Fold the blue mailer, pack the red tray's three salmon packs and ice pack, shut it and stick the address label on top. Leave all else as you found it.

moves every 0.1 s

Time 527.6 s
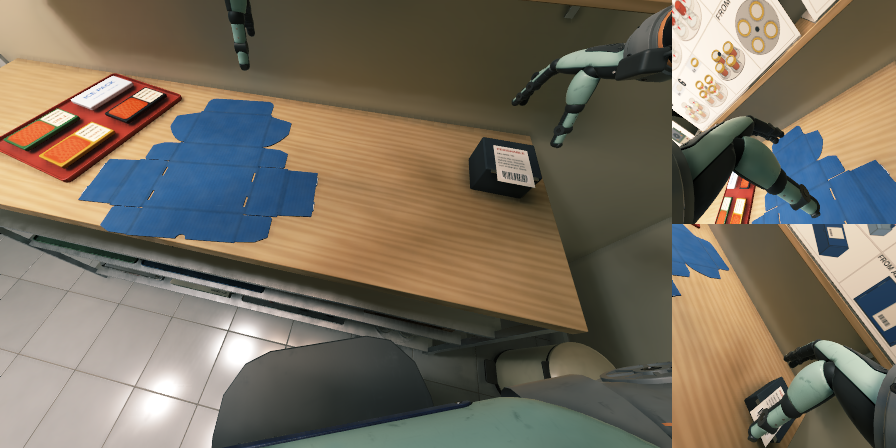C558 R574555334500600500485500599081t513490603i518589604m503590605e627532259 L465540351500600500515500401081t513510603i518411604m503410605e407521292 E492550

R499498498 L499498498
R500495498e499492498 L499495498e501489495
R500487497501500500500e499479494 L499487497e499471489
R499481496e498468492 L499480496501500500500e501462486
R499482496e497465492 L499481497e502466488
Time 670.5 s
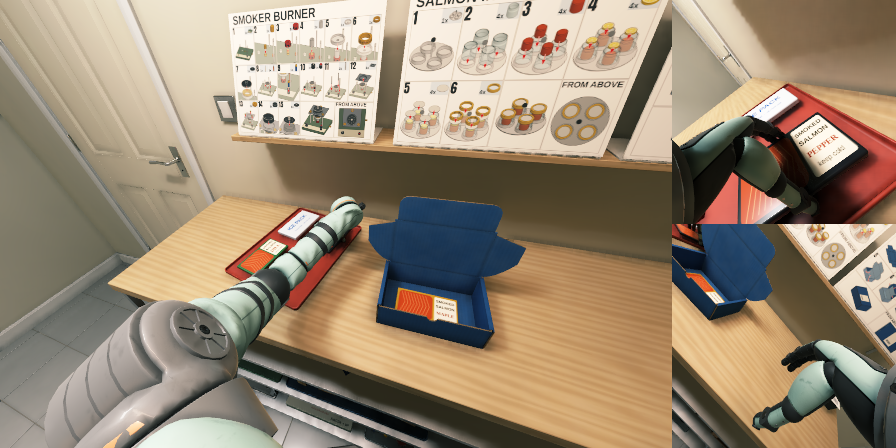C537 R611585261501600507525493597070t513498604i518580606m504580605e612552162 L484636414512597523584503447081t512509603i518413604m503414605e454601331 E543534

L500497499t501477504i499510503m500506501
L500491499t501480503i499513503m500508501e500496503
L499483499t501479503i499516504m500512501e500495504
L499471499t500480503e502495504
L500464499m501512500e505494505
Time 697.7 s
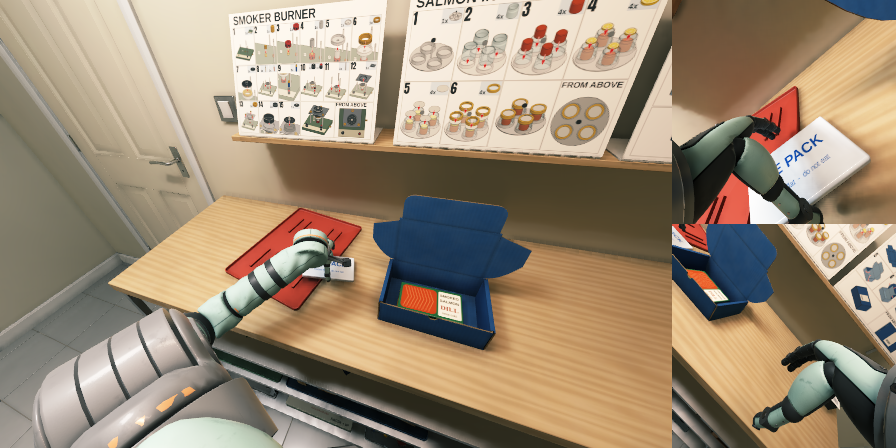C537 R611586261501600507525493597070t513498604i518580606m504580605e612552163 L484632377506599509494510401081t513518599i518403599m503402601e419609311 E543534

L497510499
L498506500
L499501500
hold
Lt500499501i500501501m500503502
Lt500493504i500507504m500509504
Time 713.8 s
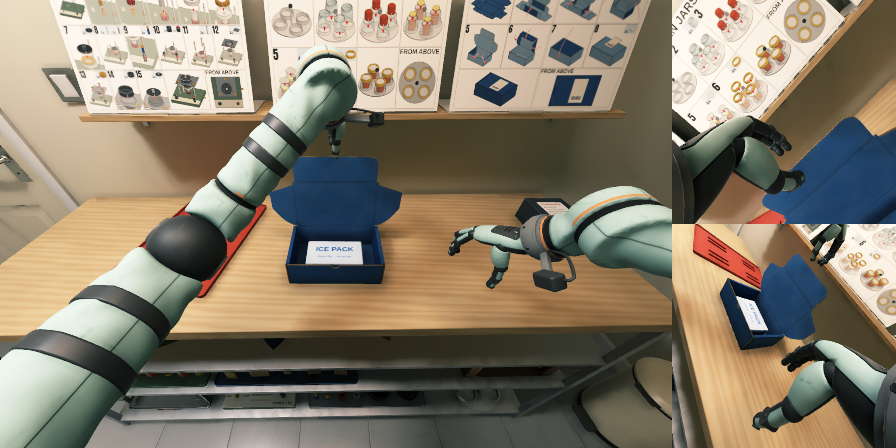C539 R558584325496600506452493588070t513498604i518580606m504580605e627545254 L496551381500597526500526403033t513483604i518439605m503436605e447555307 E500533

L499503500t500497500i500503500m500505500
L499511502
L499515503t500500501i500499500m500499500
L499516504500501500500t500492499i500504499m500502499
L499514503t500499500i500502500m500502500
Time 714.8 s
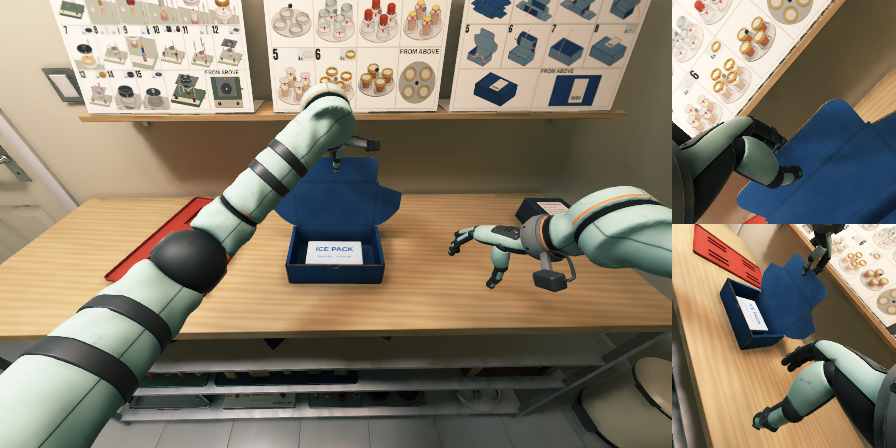C539 R558584325496600506452493588070t513498604i518580606m504580605e627545254 L496563384500597526500526403017t513475605i518446605m503445605e446561306 E500533

Lm500505500
Lt500495500i500505500m500505500
Lt499495500i500505500m500505500
Lt499495500i500505500m500505500
L498499499t500495500i500506500m500505500
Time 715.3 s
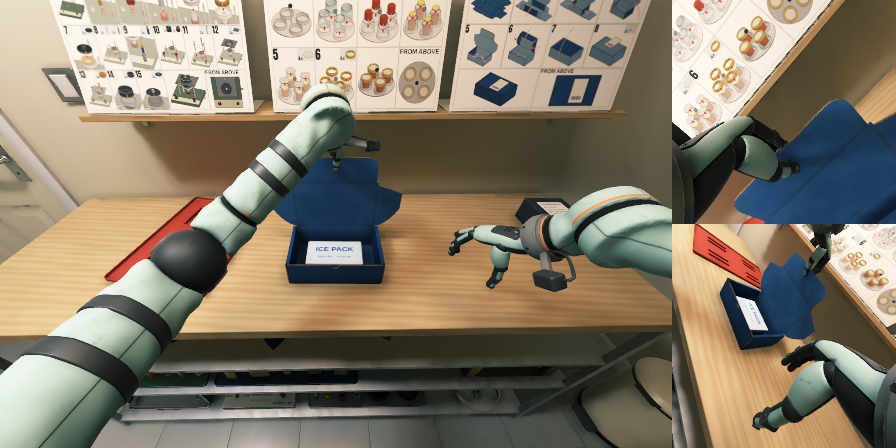C539 R558584325496600506452493588070t513498604i518580606m504580605e627545254 L496563384500597526500526403003t513468605i518453606m503453605e446561306 E500533

L498499498504500500500t500495500i500506500m500505500
L498500495511500500500t501490496i499506497m500503498
L498502494517500500500t503478490i499513493m501506496
L498503494519500500500t504469482i498519489m501509494
L499503493519500500500e482519496
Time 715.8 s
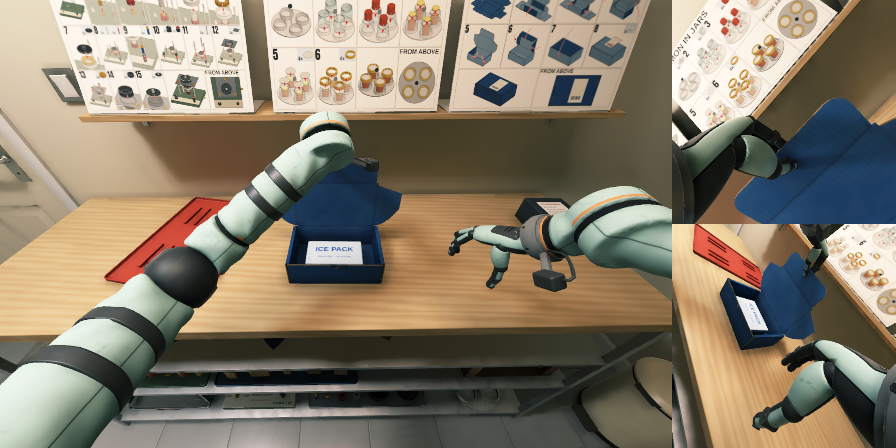C539 R558584325496600506452493588070t513498604i518580606m504580605e627545254 L496563383500589546499546411000t513465604i519455605m504454605e440570305 E500533

L499503492520500499500t503473484i497520489m500511494e482517495
L499504492520500499500
L499505492520500500500t504473485
L499506492520500500500
L498507492520500500500
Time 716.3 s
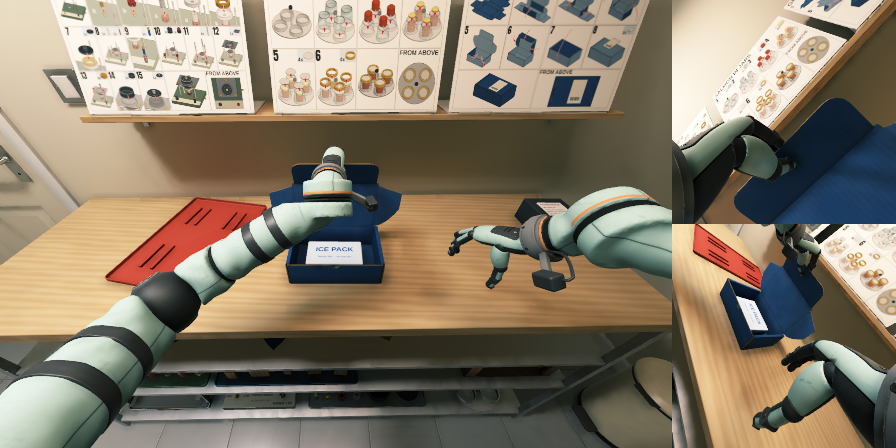C539 R558585326496600506452493588070t513498604i518580606m504580605e627545255 L496565380500566575500575434000t512464603i517454605m504454605e432579302 E500533

L498509491520500500500
L498513489520500500500e489515492
L498517489519500500500
L498520490518500500500
L499523492516500500500t504476487i499522489m501513493
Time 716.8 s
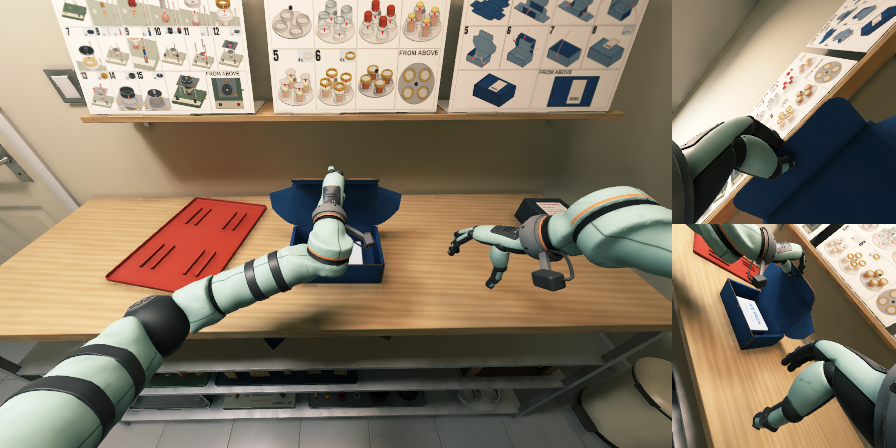C539 R558585326496600506452493588070t513498604i518580606m504580605e627545255 L496570375500535594500594465000t513462603i517453605m504453606e427588298 E500533

L499525495513500500500
L499524498511501500500
L499523501508501501500t503474485i499520489
L499516501t502482492i499512495m497509496
L499500497495500500500t500497499i500503499m499503499e498498501
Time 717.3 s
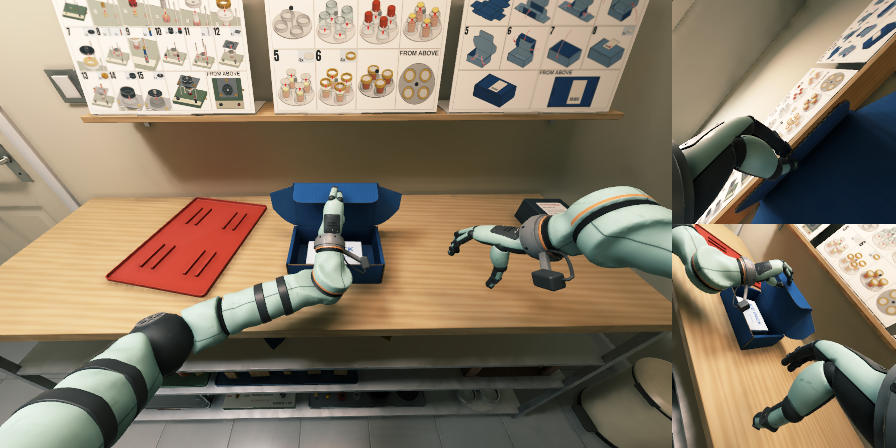C539 R558585326496600506452493588070t513498604i518580606m504580605e627545255 L496579373500517599500599483000t514465604i517454605m508452605e428594294 E500533

L499485496489500500500t500501500i500500499m500501499e495493504
L499476499487500500500t500502500i500500499m501500499e497490507
L499476500487500500500t500502500i500498500m501499500
L499482498491500500500t500503500i500497500m501498500
L499488497495500500500t500509500i500492500m500493500
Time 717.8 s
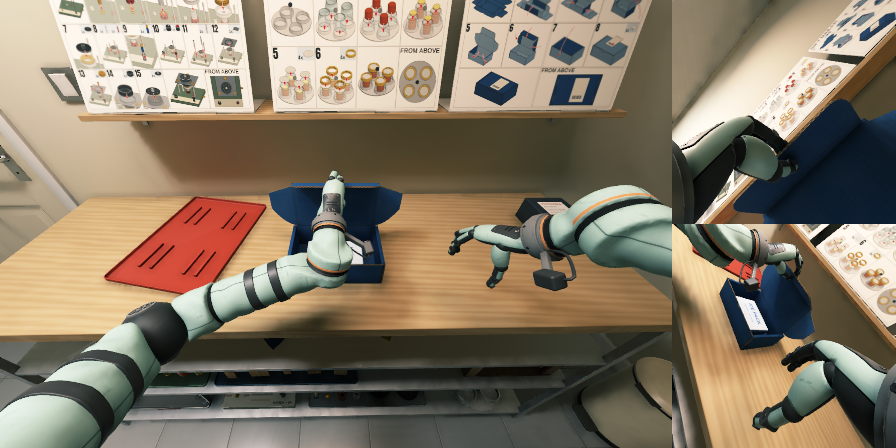C540 R558584325496600506452493588070t513498604i518580606m504580605e627545254 L496570372500536593500593464004t513468604i517452605m508450606e426590296 E500533

L499491498496500500500t500512500i500490500m498491499
L499494499496500500500m497494500
L499496499i500495501
hold
Li500499500m498500500
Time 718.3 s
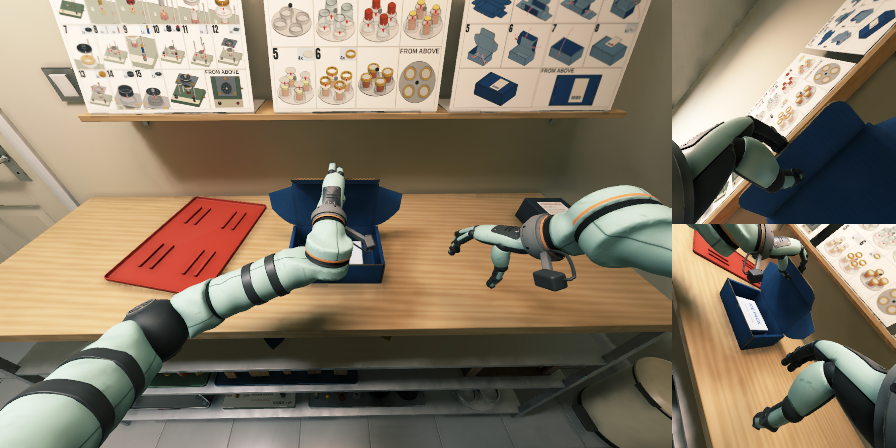C540 R558584325496600506452493588070t513498604i518580606m504580605e627545254 L496568372500541591500591459025t513479604i518442606m505442605e427589296 E500533

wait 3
L498498499
hold
hold
R499495509499503505500t500502500m500498500 L490492483499500499500t500502500i500498500m500498500
R499491519498506509500t500508500i500494500m500493500 L482487468497501497500t500503500i500497500m500497500e482508491
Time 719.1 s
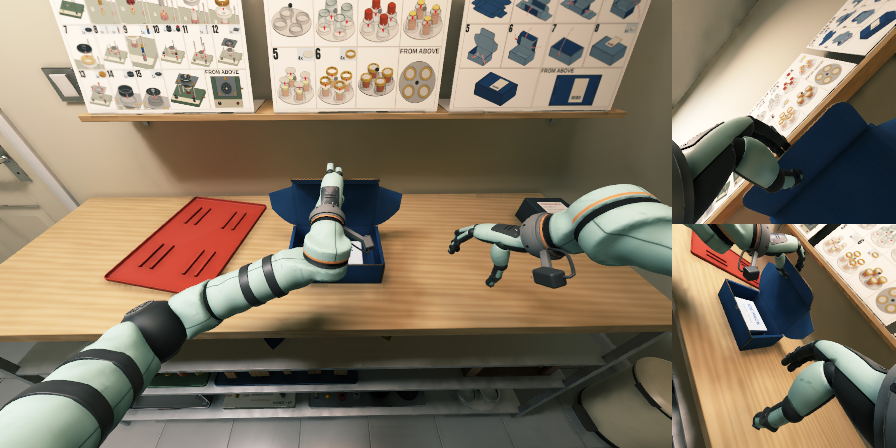C540 R558584327493600505454492589069t513499604i518580606m504580605e627546255 L494567369500541591500591459026t513480604i518441605m504441605e425590295 E500533

R499490523497507510500t500512500i500489500m500488500 L477489472493503493500
R499491523497507511500t500512500i500490500m500488500 L474492483489504490500
R498492523498507511500t500511500i500490500m500488500 L473495489487505489500
R498493523498507510500t500504500i500491500m500495500 L472497492487505489500
R498493523498507510500t500503500i500495500m500495500 L471498496487505489500e477500491
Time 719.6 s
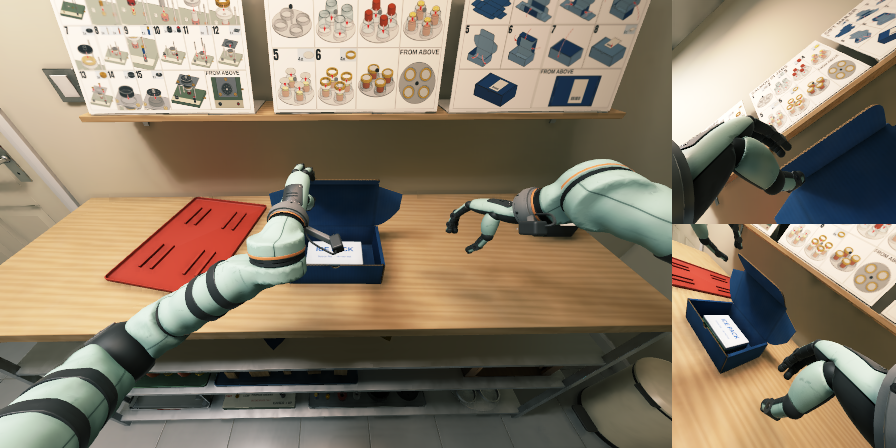C539 R557580339475597502467490594040t513513605i517567606m504565605e624551262 L483564359514555582510582443031t513482604i518439605m504439605e414594290 E500533

R497493523498507511500t500503500i500496500m500498500 L470499498487505488500e475497492
R496494523498507511500t500501500i500497500m500499500 L470501500487505488500e475496491
R496495523498507510500t500510498i500491498m500496499 L471502503487505489500
R496496523498507510500t500502500i500498500m500499500 L472503506487505489500
R495496523498507511500i500502500 L472504508487505489500
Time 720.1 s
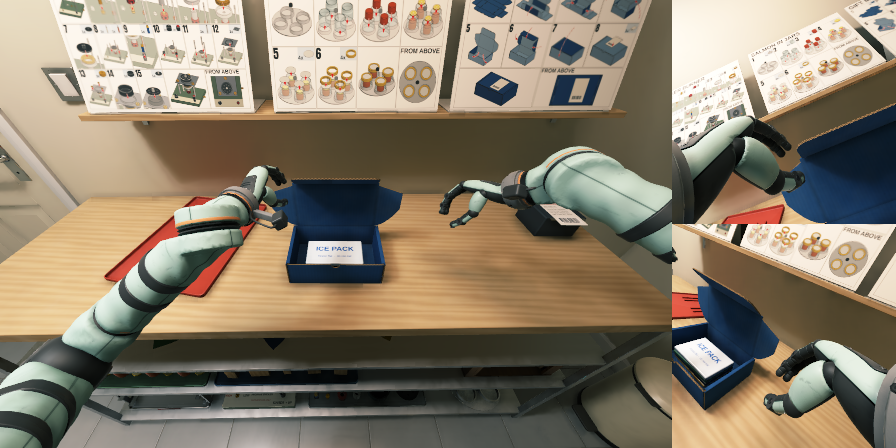C540 R555577354454589501483490598026t513520604i517557605m504560605e620556270 L467566360538569562519559422031t513482604i518439605m504439605e400592284 E500533

R494497523498507511500 L473505510487505489500
R494498522498507510500m500501500 L475505512487505489500
R494499522498507510500t500499500 L476506514487505489500
R493499522498507511500 L477508516487505489500
R492500522498508511500 L479509518487505489500
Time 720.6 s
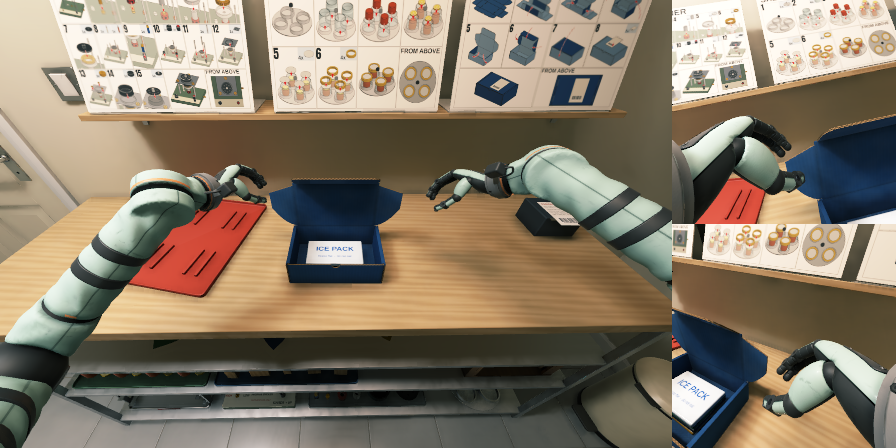C540 R551576367437578503497493600032t513517604i517561605m504562605e613561278 L454571367558572539521533408031t513482604i518439605m504439605e391586280 E500533

R492501522498508511500 L482509519487505489500
R491503521498507510500 L485509520487505489500
R490504520498507510500 L489511522488505489500
R488507520499506509500 L496514525489504490500
R486508519499505507500 L502515525491503492500
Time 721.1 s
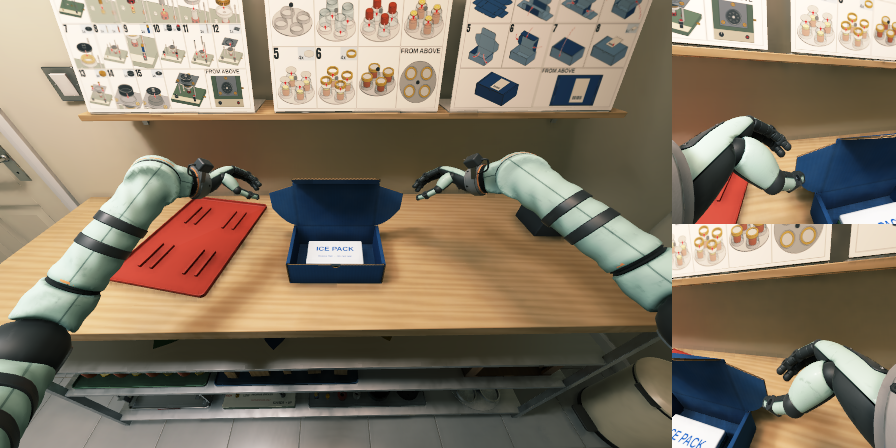C540 R546579380424565509511499599032t513517604i517561605m504562605e605567286 L448577379575564515515505401031t513482604i518439605m504439605e394582285 E500533

R490505512500503504500 L504509515495501496500
L502502504
hold
hold
L501499498500500500500
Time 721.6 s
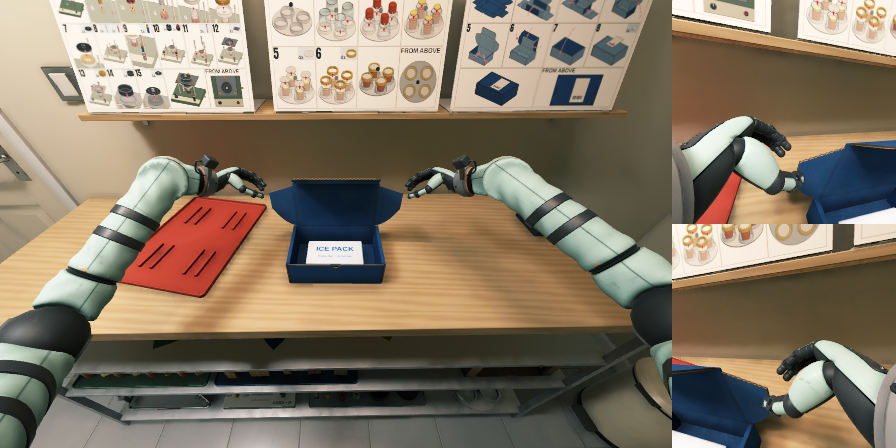C540 R543580383422562511513500599032t513517604i517561605m504562605e602568288 L448580383578562512514500401031t513482604i518439605m504439605e397581288 E500533

hold
hold
L500498499
R500498499
hold
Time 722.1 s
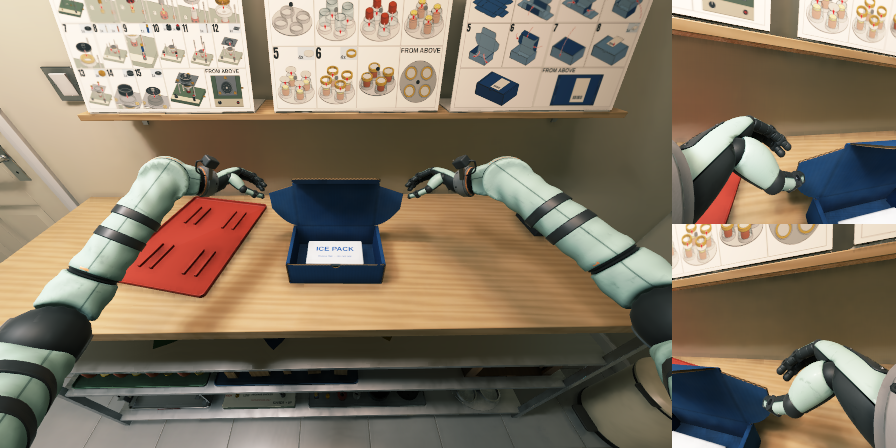C540 R543580383422562511514500599032t513517604i517561605m504562605e602568288 L449580383578562511514500401031t513482604i518439605m504439605e397581288 E500533

hold
hold
R495503498t500501500i500499500 L505503499t500499500i500501500m500501500
R490506497t500508499i500495499m500498499 L511507499t500493499i500504499m500503499
R488507497500501501500t500502500i500498500m500498500 L513508499500501500500t500498500i500502500m500502500
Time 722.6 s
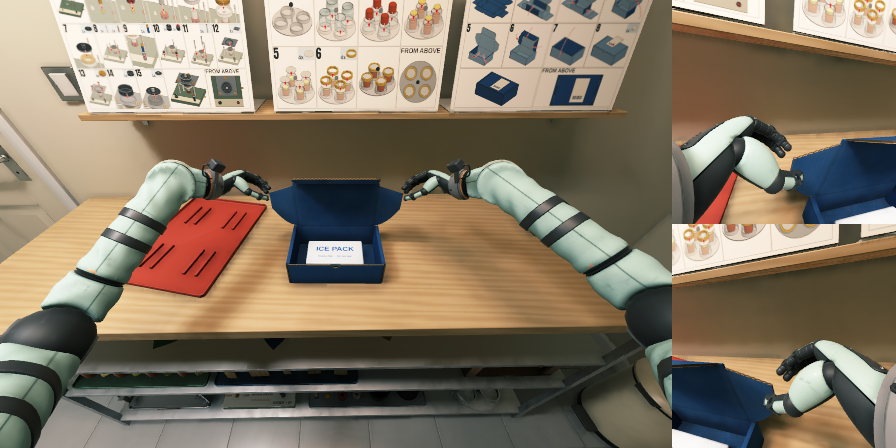C540 R540583383422562511514500599026t513521604i517559605m504561605e602569288 L452583383578562511514500401026t513479604i518441605m504440605e398582288 E500533

R488507497t500504500i500498500 L513507499t500498500
R490505498t501510498i500493499m500496500 L511506499t501491498i500506499m500504499
R493503499t500503500i500496500m500496500 L507504499t500497501i500503501m500505500
R494503499t500502500i500496500m500495500 L506503499i500503501
R494503499t499500501i500497501m500496500 L506503499t499500501i500503500m500504500
